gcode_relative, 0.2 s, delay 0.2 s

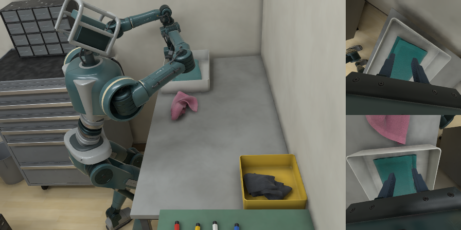R 495 59 941, 5 3 -100, -85 53 -3, 41. L 630 279 963, 14 1 -99, 92 -37 12, 40. Base. Camera -350 -1278 1769, 41 70 -58, 81 -57 -12

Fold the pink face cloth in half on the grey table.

T1 G91 G1 X-9.7 Y7.6 Z-2.6 A-0.4 B2.0 C5.6 S40.5
T2 G91 G1 X-31.5 Y4.6 Z1.1 A-3.6 B-1.0 C12.7 S40.3
